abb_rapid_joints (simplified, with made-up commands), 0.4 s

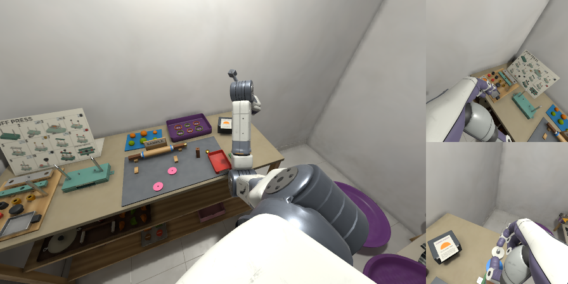R joints 28 23 39 110 -27 -103 62, 424 -650 332, 45 -20 -87, -40 -92 0, 10, tips 18 29 106, 18 64 108, 6 45 63, -10 43 56, -22 42 51. L joints 33 52 4 123 61 -88 90, 540 297 466, 39 -71 -58, -79 -58 18, 96, tips 15 12 123, 21 -106 124, 4 -106 125, -13 -107 122, -28 -104 102. Torso joints 805. Base. Head -49 42. Camera 105 -63 723, 49 -56 -67, -75 -66 0
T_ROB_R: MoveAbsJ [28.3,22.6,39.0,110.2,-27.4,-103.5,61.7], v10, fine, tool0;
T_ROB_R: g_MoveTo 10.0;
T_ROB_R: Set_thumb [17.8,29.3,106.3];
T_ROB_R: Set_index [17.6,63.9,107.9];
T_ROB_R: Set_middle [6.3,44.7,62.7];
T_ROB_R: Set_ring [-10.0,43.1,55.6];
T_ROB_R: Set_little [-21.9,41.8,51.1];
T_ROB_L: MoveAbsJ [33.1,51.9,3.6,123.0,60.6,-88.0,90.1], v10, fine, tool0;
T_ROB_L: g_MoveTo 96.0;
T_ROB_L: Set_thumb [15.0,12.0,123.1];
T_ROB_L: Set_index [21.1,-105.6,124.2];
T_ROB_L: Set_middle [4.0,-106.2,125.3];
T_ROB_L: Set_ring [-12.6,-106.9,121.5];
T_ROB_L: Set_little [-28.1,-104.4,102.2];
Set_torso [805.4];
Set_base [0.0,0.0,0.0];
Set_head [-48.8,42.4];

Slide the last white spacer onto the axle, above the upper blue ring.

T_ROB_R: MoveAbsJ [23.0,17.9,41.4,109.1,-27.0,-96.1,64.8], v150, fine, tool0;
T_ROB_R: g_MoveTo 0.0;
T_ROB_R: Set_thumb [17.4,32.0,104.6];
T_ROB_R: Set_index [18.5,58.0,105.1];
T_ROB_R: Set_middle [6.3,44.8,62.6];
T_ROB_R: Set_ring [-10.2,43.3,55.2];
T_ROB_R: Set_little [-21.3,40.9,51.9];
